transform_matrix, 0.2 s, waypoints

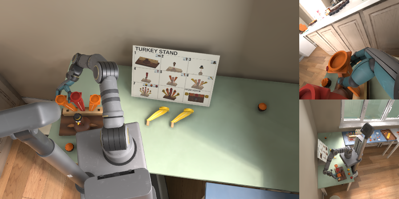R 359 240 144, -93 5 -36, 17 93 -32, 38, tips 13 13 104, 18 64 105, 4 64 105. Base. Camera -343 -89 1474, 43 -6 -90, -18 -98 -2
matrix: -0.319 0.169 -0.933 0.359 0.361 0.931 0.045 0.240 0.876 -0.323 -0.358 0.144; gripper: 0.038; thumb: 0.013 0.013 0.104; index: 0.018 0.064 0.105; middle: 0.004 0.064 0.105
base: 0.000 0.000 0.000

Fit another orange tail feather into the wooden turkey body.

matrix: -0.320 0.170 -0.932 0.359 0.362 0.931 0.045 0.239 0.876 -0.323 -0.359 0.141; gripper: 0.029; thumb: 0.013 0.015 0.104; index: 0.018 0.062 0.105; middle: 0.004 0.063 0.105
base: 0.000 0.000 0.001
